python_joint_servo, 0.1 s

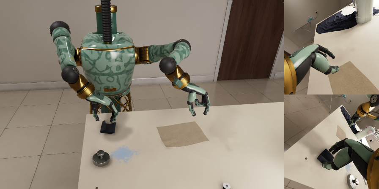R joints 139 -2 13 84 -141 49 84, 429 -25 41, 1 1 -100, 15 99 1, 40, tips 13 13 105, 18 65 105, 3 66 105. L joints 119 35 63 77 73 101 -45, 497 304 84, 32 8 -94, 11 -99 -5, 15, tips 11 -20 104, 18 -59 105, 5 -37 58. Torso joints 481. Camera 1127 -3 505, -87 14 -47, 15 99 2
right.servo_j([2.430, -0.036, 0.220, 1.461, -2.456, 0.851, 1.463])
right.gripper.move(0.040)
right.move_thumb(0.013, 0.013, 0.105)
right.move_index(0.018, 0.065, 0.105)
right.move_middle(0.003, 0.066, 0.105)
left.servo_j([2.072, 0.603, 1.108, 1.339, 1.282, 1.765, -0.780])
left.gripper.move(0.015)
left.move_thumb(0.011, -0.020, 0.104)
left.move_index(0.018, -0.059, 0.105)
left.move_middle(0.005, -0.037, 0.058)
torso.move(0.481)

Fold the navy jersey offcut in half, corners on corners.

right.servo_j([2.417, -0.026, 0.200, 1.486, -2.451, 0.861, 1.407])
right.gripper.move(0.041)
right.move_thumb(0.013, 0.012, 0.105)
right.move_middle(0.003, 0.065, 0.105)
left.servo_j([2.072, 0.603, 1.108, 1.338, 1.282, 1.765, -0.781])
left.move_middle(0.005, -0.037, 0.057)
